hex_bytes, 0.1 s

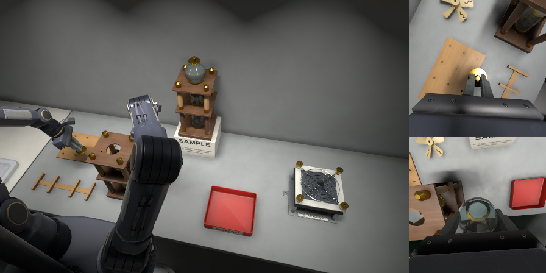R -205 781 587, 0 100 0, 98 0 -22, 81. L -601 955 748, 34 94 5, 16 0 -99, 13. Base. Camera 1887, -2 77 64, 100 2 0

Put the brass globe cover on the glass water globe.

8087617328008008005A6800800800800800800FFF800800800
